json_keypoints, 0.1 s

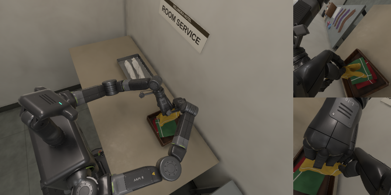R 643 -67 1031, 15 -2 -99, 36 93 4, 0, tips 17 44 122, 22 58 126, 3 58 125, -13 53 122, -28 55 109. L 554 -42 1034, 24 -2 -97, 14 99 1, 0, tips 16 -44 122, 21 -57 125, 5 -57 124, -13 -53 121, -27 -55 109. Base. Camera 152 -334 1875, 37 43 -82, 83 -55 8
{"right": {"points": [625.3, -65.2, 1149.6, 639.4, -76.7, 1030.6, 646.7, -58.1, 1031.3], "thumb": [16.8, 43.7, 122.2], "index": [21.9, 58.3, 125.5], "middle": [3.3, 57.6, 124.8], "ring": [-12.7, 52.7, 121.7], "little": [-28.0, 54.5, 109.4]}, "left": {"points": [525.8, -39.3, 1151.0, 555.7, -32.2, 1034.5, 552.8, -52.0, 1034.3], "thumb": [15.8, -43.6, 122.2], "index": [21.4, -57.0, 124.8], "middle": [4.6, -56.9, 124.2], "ring": [-12.9, -52.7, 121.4], "little": [-27.1, -54.5, 109.3]}, "base": [0.0, 0.0, 0.000]}

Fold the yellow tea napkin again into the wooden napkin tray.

{"right": {"points": [630.2, -43.5, 1144.4, 643.3, -54.5, 1025.2, 650.9, -36.0, 1026.0], "thumb": [19.1, 68.8, 109.1], "index": [20.1, 40.7, 118.4], "middle": [4.5, 50.4, 121.2], "ring": [-12.6, 53.1, 121.5], "little": [-28.0, 55.0, 109.4]}, "left": {"points": [532.1, -14.8, 1146.1, 560.5, -8.2, 1029.2, 557.3, -27.9, 1029.1], "thumb": [19.0, -67.9, 109.6], "index": [20.0, -40.2, 117.7], "middle": [4.8, -49.8, 121.1], "ring": [-12.9, -52.5, 121.3], "little": [-27.2, -54.9, 109.3]}, "base": [-0.1, 0.0, 0.000]}
